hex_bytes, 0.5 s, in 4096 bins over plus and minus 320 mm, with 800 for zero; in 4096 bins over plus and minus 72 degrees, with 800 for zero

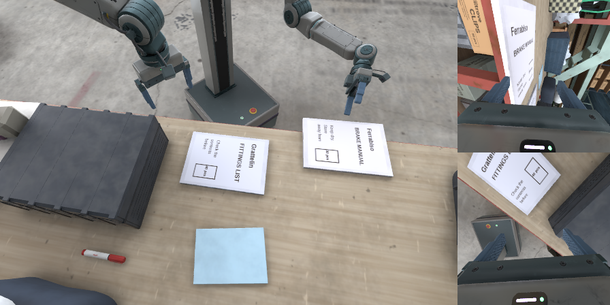R -186 480 441, 0 100 0, -81 0 -58, 110. L 412 671 526, -33 25 -91, -9 -97 -24, 90. Camera 1433, -4 89 46, 100 5 0

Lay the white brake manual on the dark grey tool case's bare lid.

8017FF80080080080000080770A8ED6F18077FB2E9
